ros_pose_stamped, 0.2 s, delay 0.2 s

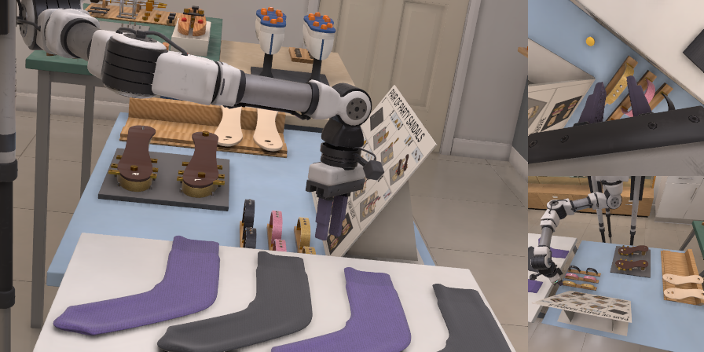R 776 -258 101, -1 -10 -99, -67 -74 8, 32. Base. Camera 543 -1630 687, 7 94 -34, 99 -4 12
pose: {position: {x: 0.7758, y: -0.2577, z: 0.1009}, orientation: {x: 0.933, y: -0.357, z: 0.013, w: 0.049}}
gripper: {position: 0.0317}
base: {forward: 0.0000, left: 0.0000, turn_left: 0.000}

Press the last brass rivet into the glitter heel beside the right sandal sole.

pose: {position: {x: 0.8122, y: -0.2739, z: 0.0885}, orientation: {x: 0.794, y: -0.604, z: 0.037, w: 0.053}}
base: {forward: -0.0001, left: 0.0001, turn_left: 0.000}
